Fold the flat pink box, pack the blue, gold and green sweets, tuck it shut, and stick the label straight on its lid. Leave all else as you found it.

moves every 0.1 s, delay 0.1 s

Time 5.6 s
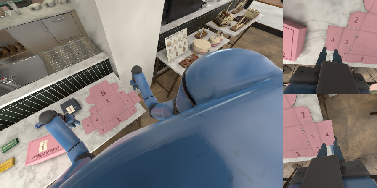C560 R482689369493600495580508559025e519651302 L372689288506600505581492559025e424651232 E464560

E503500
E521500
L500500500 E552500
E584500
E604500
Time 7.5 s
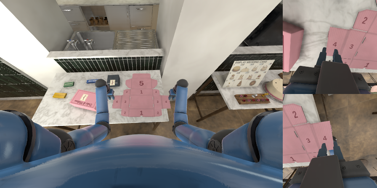C560 R564705352491600500600509501025e555651274 L425705351508600500600492501025e436651273 E500560

L500508500
hold
R500499499
L500500499
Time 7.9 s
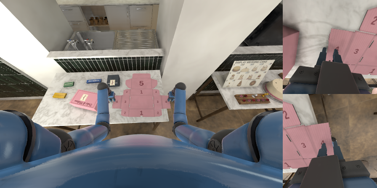C560 R564712352492600500600508501025e555651273 L425712351508600500600492501025e436651272 E500560

hold
R499507500 L500507500
R498518500 L502518500
R498521500 L502521500
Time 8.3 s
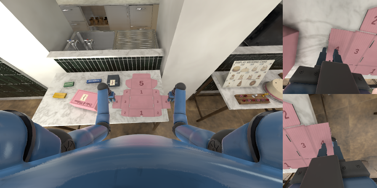C560 R564713352492600500600508501025e554651273 L425713351508600500600492501025e436651272 E500560

R498514500 L502514501
R496506500 L504506501
R493502500 L507504500
R493501500 L508502500
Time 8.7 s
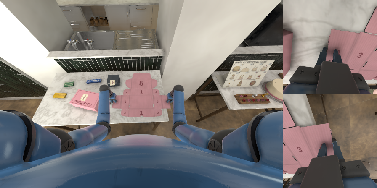C560 R563719352492600500600508501025e554651274 L426719351508600500600492501025e436651273 E500560

R494498500 L506500500
R495493500 L505495500
R494488500 L506489500
R491483499 L509483499
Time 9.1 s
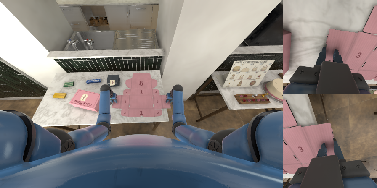C560 R562718352493600500600507501027e554651273 L427718351507600500600493501027e437651272 E500560

R488479498 L512479498500500498500
R487477499 L514477499
R483477500 L517476500
R478479500 L521479501
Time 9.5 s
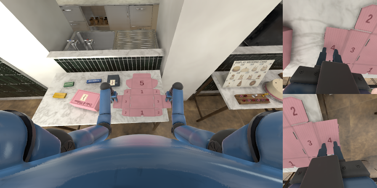C560 R558709352492600500600508501025e553652272 L432709351508600500600492501025e438652271 E500560

R475483500 L525483501
R487492500 L513492500
R511503500 L489503499
R528508500 L472508500
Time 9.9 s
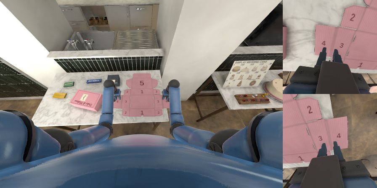C560 R550702351492600500600508501025e551652272 L440703351508600500600492501025e440652271 E500560

R532507500 L469507500
R524504500 L476504500
R510501500 L489501500
R502500500
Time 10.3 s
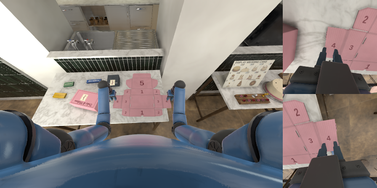C560 R561705352491600500600509501025e554651273 L428705351508600500600492501025e437651272 E500560

hold
hold
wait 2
L501500500
hold
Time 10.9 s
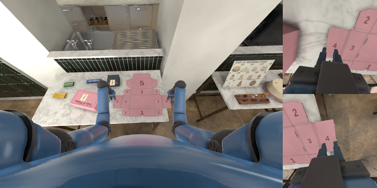C560 R562705352492600500600508501025e554651273 L428705351508600500600492501025e437651272 E500560

hold
hold
R500506501500500500533 L499506500
R500513502 L498512500
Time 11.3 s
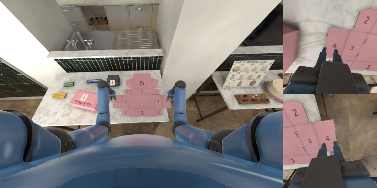C560 R562706352492600500600508501025e554651273 L428706351508600500600492501025e437651272 E500560

R499515502 L498515500
R499514502 L498513501500499500500
R500508501 L498508500
R500502500500499499500
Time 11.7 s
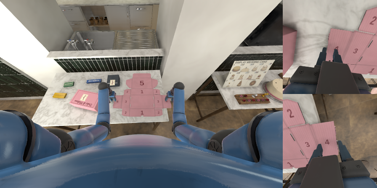C560 R562712353492600500600508501058e554651274 L427712351508600500600492502025e437651272 E500560

hold
hold
hold
hold
R499512500 L501512500
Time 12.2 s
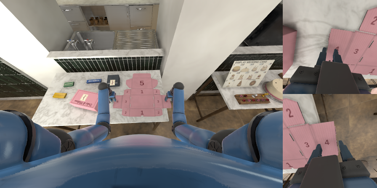C560 R562712353492600500600508502058e554651274 L427712351508600500600492502025e437651272 E500560

R498523500 L502523500
R498519500 L503519500
R498510500 L503509500
R495504499 L505504500
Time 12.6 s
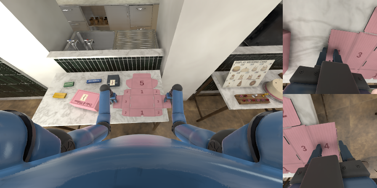C560 R561719353492600500600508502058e554651275 L428719351508600500600492502025e437651273 E500560

R492502499 L508503500
R494500500 L507501500
R495497500 L506498500
R494491500 L507492500
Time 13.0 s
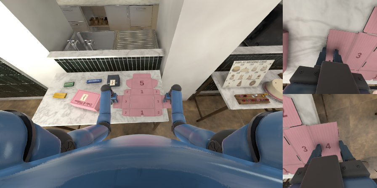C560 R560719353493600500600507502060e553651275 L429719351507600500600493502026e437651273 E500560

R493486499 L507486499
R490481499500500502500 L511481499
R485478499 L515478499
R480477499 L520477499
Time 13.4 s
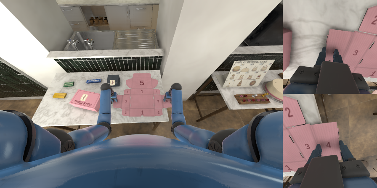C560 R559713353494600500600506501061e553651274 L430713351506600500600494502028e438652272 E500560

R474480499 L526479499
R470485499 L531485499
R475488500 L527490500
R497498500 L505499500
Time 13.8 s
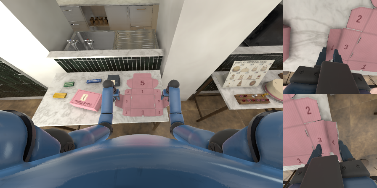C560 R550704353494600500600506502059e551652273 L439703352506600500600494502026e440652272 E500560

R520507500 L482507499
R531508500 L471508499
R529504500 L471505499
R517502499 L482502500
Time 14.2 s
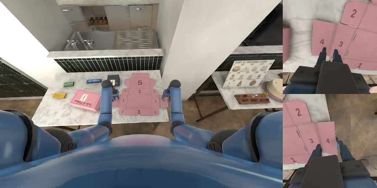C560 R555705353492600500600508501058e552651273 L434705351508600500600492502025e438652272 E500560

R506500500
hold
hold
R487498517500500500467 L508498519
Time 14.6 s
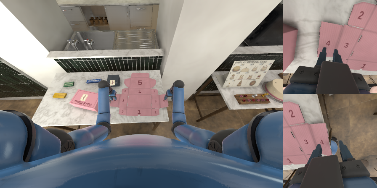C560 R559706353492600500600508502058e553651274 L430705351508600500600492502025e437651272 E500560

R474496535500501500500 L516496538500501500500
R470495542 L519495545
R470496542 L519497545500501500500
R471496540501501501500 L519497544
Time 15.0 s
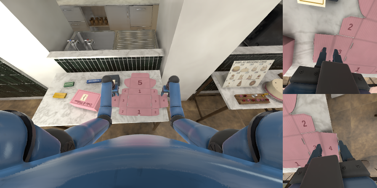C560 R550704365492600500600508501053e551647286 L435704365508600500600492501025e438647285 E500560

R472499537 L518500541
R479514527 L513514529501501500500
R487528516500501500500 L508528518
R494523507 L503523509
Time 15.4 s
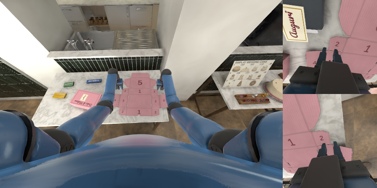C560 R538706381492600500600508500025e547637301 L442706382508600500600492499025e440635303 E500560

R499508502 L501508502
hold
hold
hold
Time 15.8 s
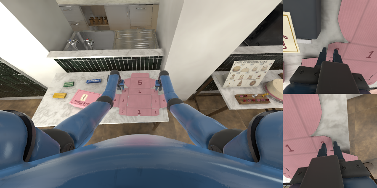C560 R537712382492600500600508499025e546634305 L443712384508600500600492499025e440632307 E500560

R500500500
R499506501 L500506501
R498516501 L502517501
R498520500 L503520500
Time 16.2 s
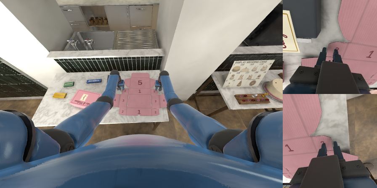C560 R537713383492600500600508499025e546634306 L443713384508600500600492499025e440631308 E500560

R498514500 L503513499
R496507500 L504506499
R493503500 L507504499
R492501500 L508503499
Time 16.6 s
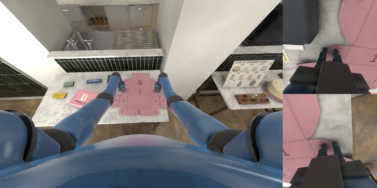C560 R536719383492600500600508499025e545631310 L444719385508600501600492499025e441628312 E500560

R494499500 L506500500
R494495500 L505496500
R494489501 L506490499
R492484500 L508485499
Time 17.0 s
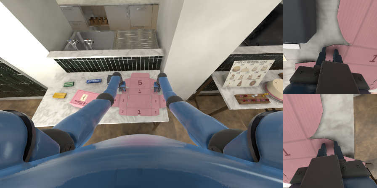C560 R535718382493600500600507499027e545632307 L445718384507600500600493499027e442629309 E500560

R489480499 L511481498
R485479499 L516479498
R480479499500500504500 L521479499499500496500
R475482500500500506500 L525483499499501494500
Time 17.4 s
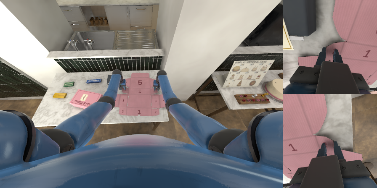C560 R532710383494600500600506499027e544634306 L448710385506600501600494499027e443633307 E500560

R472488500500500506500 L528488499499501494500
R471494500500499507500 L531494499499500493500
R470502500499499509500 L532502499499500490500
R471509500499500510500 L529510499499500489500
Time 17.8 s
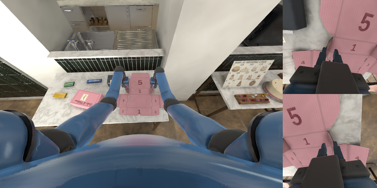C560 R522702384487599501599513499026e541634306 L458702385513599500599487499026e446633307 E500560

R474517500499500510500 L527518499499500489500
R477523500499500510500 L523524499499500490500
R480528500499500510500 L519529499499500491500
R482524502500500509500 L518523502500500491500
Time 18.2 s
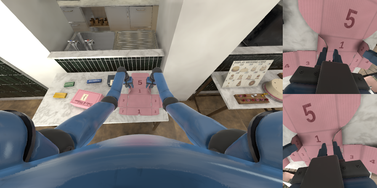C560 R510704385473596500596527499025e539633308 L470705385527596500596473499025e447632309 E500560

R486517501501500507500 L515517500501500493500
R490516498501500505500 L510515498501500495500
R494513498 L506513498
R497510499 L503511499
